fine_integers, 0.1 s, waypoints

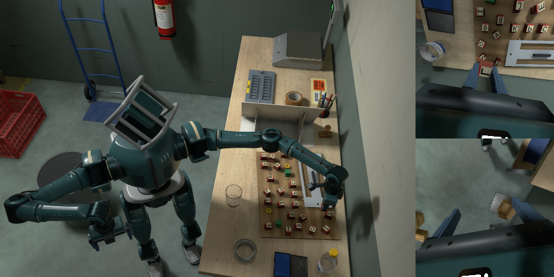R 360 -210 346, 0 0 -100, 0 100 0, 110. L 463 632 240, 0 0 -100, -82 58 0, 25. Base. Camera 1007 -59 1560, -61 21 -76, 35 93 -3
35987,-21004,34606,-3,31414,4,11000,46342,63210,23958,-14401,27908,66,2479,0,0,0

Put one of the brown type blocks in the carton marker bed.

35977,-20993,34610,-2,31413,3,11000,46327,63223,23929,-14414,27902,61,0,-1718,1492,609
